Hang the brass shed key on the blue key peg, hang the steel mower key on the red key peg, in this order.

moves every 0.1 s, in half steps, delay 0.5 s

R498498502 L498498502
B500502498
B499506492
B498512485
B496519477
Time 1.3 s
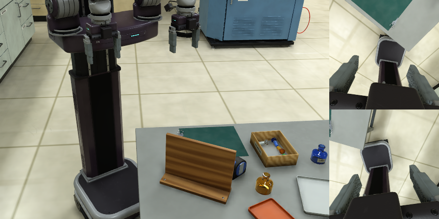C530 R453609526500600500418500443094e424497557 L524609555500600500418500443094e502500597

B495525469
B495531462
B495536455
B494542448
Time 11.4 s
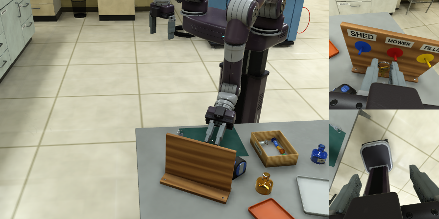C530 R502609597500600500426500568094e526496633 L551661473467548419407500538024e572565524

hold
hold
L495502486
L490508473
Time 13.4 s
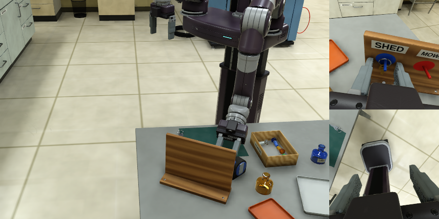C530 R502609597500600500426500568094e526496633 L556667461467548419407500538042e579571519

L508492568549504479500
L496500564557506475503
L486506563560508472500
L480506563562512470500
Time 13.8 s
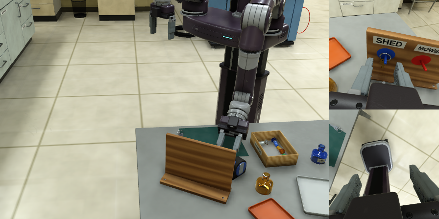C530 R502609597500600500426500568094e526496633 L558664467468553421407500538042e579565520

L478506561560516468500
Re500502500 L476502562554522469504e466484500
L473500558538538474500e466494502
L475500552521554479500e469500510
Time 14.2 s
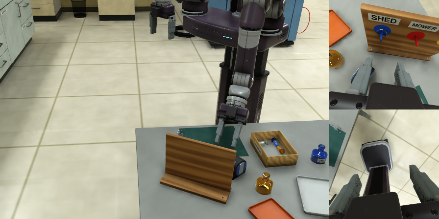C530 R502609597500600500426500568094e526497633 L558664481477583449409501542045e577548523

L475500546507564486500e473502516
Re500504500 L476500542502566492503e475498516
L476500542500566494500
L476500540500566494500
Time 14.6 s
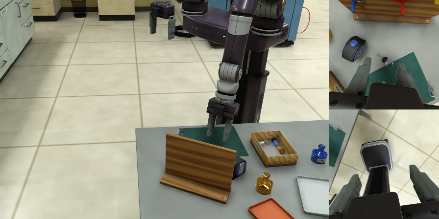C530 R502609597500600500426500568094e526497633 L553665493492599486419502558049e571544525

L476500538500566494500
L476500538500566494503
L476500538500566496500
L478498537500566496500
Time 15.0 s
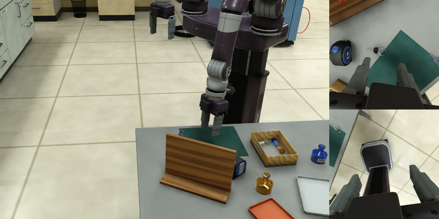C530 R502609597500600500426500568094e526497633 L547666502495600492455505589052e565543528

L478498537500566496500
L478500537500566496503
L478500537500566496500
L478500537500566496500
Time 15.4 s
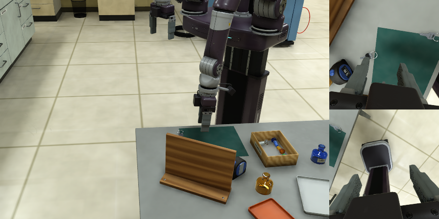C530 R502609597500600500426500568094e526497633 L542666510495600494504506600055e560543532

L478500537500564496500
L476500538500564498500
L476502538500566498500
L478504537500566498504
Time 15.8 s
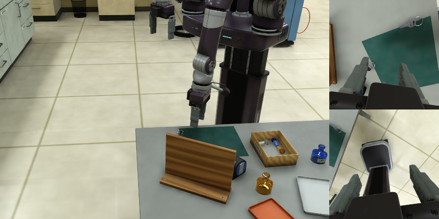C530 R502609597500600500426500568094e526497633 L537666518496600496552506586058e556543537

L480506535500566498500
L480508535500566498500
L482514537500566496500
L484520535500566496500
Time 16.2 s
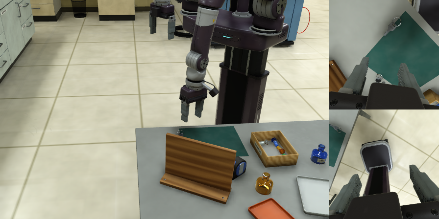C530 R502609597500600500426500568094e526497633 L532667526497600497586504551058e551543542

L486530533502566498500
L492544531502562498503
L497562524502542500500
L503574518500522500500
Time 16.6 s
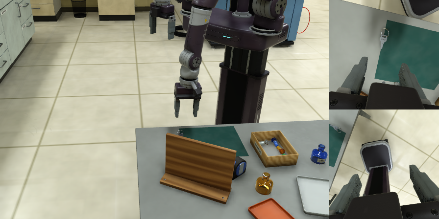C530 R502609597500600500426500568094e526497633 L527669533499600499600501503062e547545547

L505564512
L504544508500502502500
L504520504500500502500
hold
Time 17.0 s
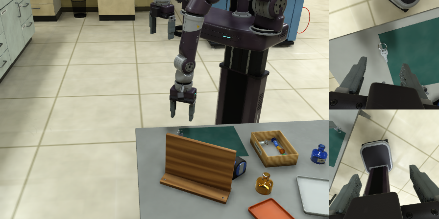C530 R502609597500600500426500568094e526497633 L525679539501600500592500461065e542554550

hold
hold
hold
hold
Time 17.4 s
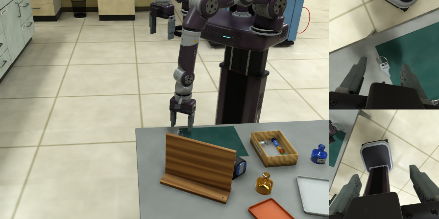C530 R502609597500600500426500568094e526497633 L526689541500600500590500457065e540564550

hold
L502500500
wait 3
L502500502500500500497
L500504504
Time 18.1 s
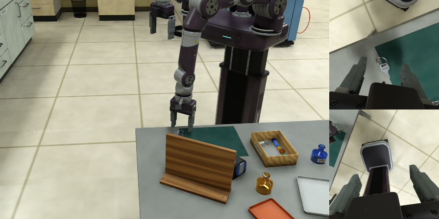C530 R502609597500600500426500568094e526497633 L526689541500600500591500458065e540564550

L500508506500500500497
L500510504
L500508504500500502497
L500508506
L500510506498500500497
